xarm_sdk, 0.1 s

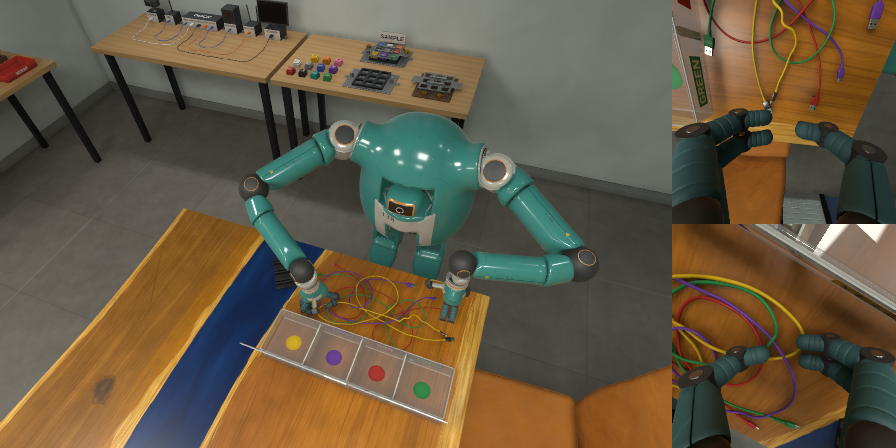R 415 -178 765, -10 18 -98, 50 -84 -20, 27, tips 0 -23 130, 12 20 129, -12 22 131. L 346 208 875, 1 0 -100, -100 -6 -1, 22, tips 0 20 130, 12 -19 131, -12 -19 130. Base. Camera 1056 181 2017, -60 -28 -75, -37 93 -4
right.set_servo_cartesian([415.2, -178.4, 764.5, -168.3, -0.2, 30.8])
right.set_gripper_position(182)
right.move_thumb(0.0, -23.1, 129.9)
right.move_index(11.5, 19.6, 129.4)
right.move_middle(-11.5, 22.4, 130.7)
left.set_servo_cartesian([345.7, 207.7, 874.8, -179.5, -0.2, -86.5])
left.set_gripper_position(147)
left.move_thumb(0.0, 19.9, 129.7)
left.move_index(11.5, -19.4, 130.9)
left.move_middle(-11.5, -18.6, 130.5)
base.move(0.0, 0.0, 0.0)

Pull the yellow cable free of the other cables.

right.set_servo_cartesian([415.5, -188.8, 762.5, -168.2, -0.2, 30.8])
right.set_gripper_position(197)
right.move_thumb(0.0, -23.2, 129.9)
right.move_index(11.5, 23.8, 132.0)
right.move_middle(-11.5, 22.0, 130.5)
left.set_servo_cartesian([345.8, 207.5, 874.8, -179.5, -0.2, -86.5])
left.move_thumb(0.0, 19.8, 129.8)
left.move_index(11.5, -19.3, 130.9)
left.move_middle(-11.5, -18.2, 130.4)
base.move(0.0, 0.1, 0.0)
